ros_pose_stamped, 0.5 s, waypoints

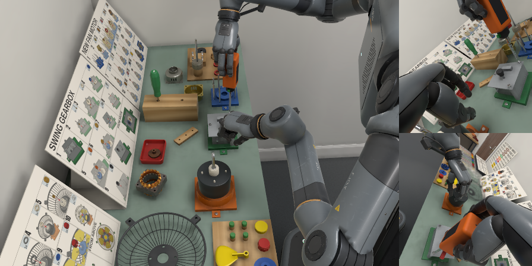R 476 -160 252, -2 0 -100, 7 100 0, 36, tips 17 20 123, 26 72 124, 6 72 125, -14 43 56. L 430 34 150, 30 -12 -95, -88 34 -32, 9, tips 17 -29 124, 25 -64 125, 6 -44 75, -13 -40 67. Base. Camera 275 794 933, 22 -68 -70, -96 -26 -6
right_pose: {position: {x: 0.4756, y: -0.1595, z: 0.2524}, orientation: {x: -0.033, y: -0.999, z: -0.001, w: 0.008}}
right_gripper: {position: 0.0357}
right_thumb: {thumb_x: 0.0173, thumb_y: 0.0199, thumb_z: 0.1234}
right_index: {index_x: 0.0258, index_y: 0.0720, index_z: 0.1245}
right_middle: {middle_x: 0.0056, middle_y: 0.0722, middle_z: 0.1246}
right_ring: {ring_x: -0.0136, ring_y: 0.0428, ring_z: 0.0564}
left_pose: {position: {x: 0.4304, y: 0.0340, z: 0.1502}, orientation: {x: -0.557, y: 0.815, z: -0.135, w: 0.089}}
left_gripper: {position: 0.0089}
left_thumb: {thumb_x: 0.0168, thumb_y: -0.0287, thumb_z: 0.1238}
left_index: {index_x: 0.0251, index_y: -0.0643, index_z: 0.1247}
left_middle: {middle_x: 0.0056, middle_y: -0.0439, middle_z: 0.0749}
left_ring: {ring_x: -0.0131, ring_y: -0.0402, ring_z: 0.0667}
base: {forward: 0.0000, left: 0.0000, turn_left: 0.000}

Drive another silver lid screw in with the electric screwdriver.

right_pose: {position: {x: 0.4749, y: -0.1594, z: 0.2462}, orientation: {x: -0.034, y: -0.999, z: -0.001, w: 0.008}}
right_gripper: {position: 0.0208}
right_thumb: {thumb_x: 0.0204, thumb_y: 0.0536, thumb_z: 0.1123}
right_index: {index_x: 0.0248, index_y: 0.0549, index_z: 0.1196}
right_middle: {middle_x: 0.0056, middle_y: 0.0547, middle_z: 0.1183}
right_ring: {ring_x: -0.0134, ring_y: 0.0428, ring_z: 0.0565}
left_pose: {position: {x: 0.4303, y: 0.0341, z: 0.1502}, orientation: {x: -0.557, y: 0.815, z: -0.135, w: 0.090}}
left_gripper: {position: 0.0087}
left_thumb: {thumb_x: 0.0169, thumb_y: -0.0288, thumb_z: 0.1238}
left_index: {index_x: 0.0250, index_y: -0.0647, index_z: 0.1248}
left_middle: {middle_x: 0.0056, middle_y: -0.0439, middle_z: 0.0746}
left_ring: {ring_x: -0.0131, ring_y: -0.0402, ring_z: 0.0661}
base: {forward: -0.0001, left: 0.0000, turn_left: 0.000}
